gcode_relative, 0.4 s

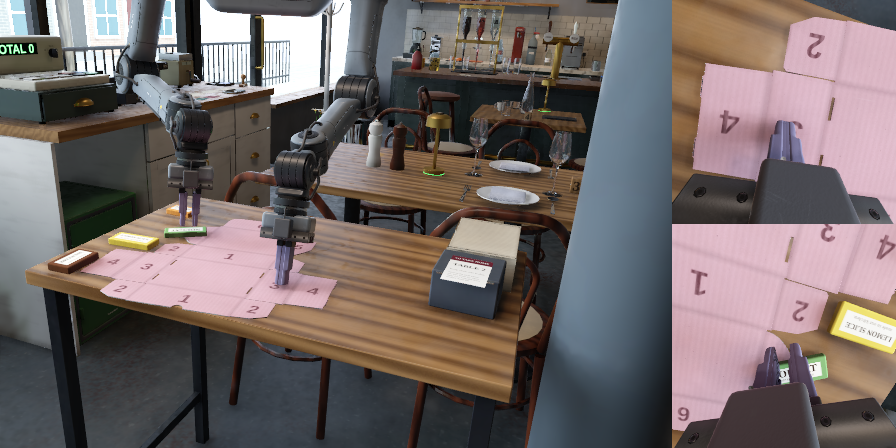R 304 -138 872, 18 -4 -98, 23 -97 8, 15. L 509 91 838, 34 -8 -94, -22 -98 0, 0. Camera 1478 181 1305, -94 1 -34, -1 100 5

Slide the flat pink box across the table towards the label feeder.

T1 G91 G1 X-1.7 Y2.5 Z-11.1 A0.0 B0.0 C-0.3 S15.0
T2 G91 G1 X0.0 Y0.0 Z0.0 A0.0 B0.0 C0.0 S0.1
